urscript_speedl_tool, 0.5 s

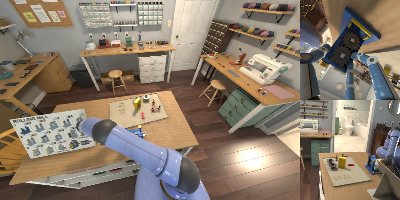R -199 691 333, 83 55 7, -17 13 98, 43, tips 0 -62 146, 12 6 147, -11 7 147. Base. Camera 784, 0 72 70, 100 0 0

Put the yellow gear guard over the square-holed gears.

speedl(in_tool([-0.004, 0.005, -0.038, 0.00, 0.01, 0.01]), a=5)
rq_move(179)
set_thumb([0.000, 0.000, 0.000])
set_index([0.000, 0.000, 0.000])
set_middle([0.000, 0.000, 0.000])
set_base([0.000, 0.000, 0.000])
